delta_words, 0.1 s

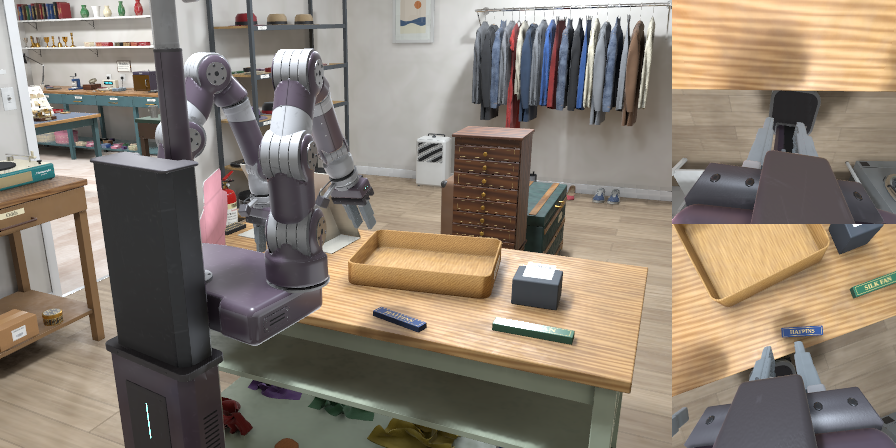R 59 466 1521, 34 90 29, 79 -10 -60, 30. L -197 557 1592, 1 100 1, 79 0 -61, 30. Base. Camera 1514, -1 30 96, 100 2 0

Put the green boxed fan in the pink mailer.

R right 1 away 1 tipaway 0 L right 1 away 1 tipaway 0 B510457497
